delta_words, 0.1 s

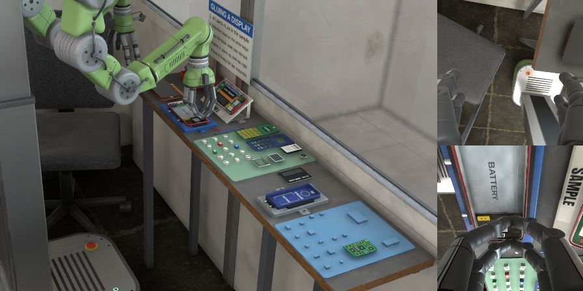R -12 924 1824, 7 99 -14, 88 0 47, 0, tips 18 -6 146, 18 7 147, -18 5 146, -18 -4 146. L -293 883 2172, 0 100 0, 57 0 -82, 126, tips 18 74 147, 18 -74 147, -18 -74 147, -18 74 147. Base. Camera 961, 2 49 87, 100 -5 0

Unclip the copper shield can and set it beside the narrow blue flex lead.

R up 8 near 1 tipaway 0t500523486i500466477m500468479r500532478 L left 1 B500500500
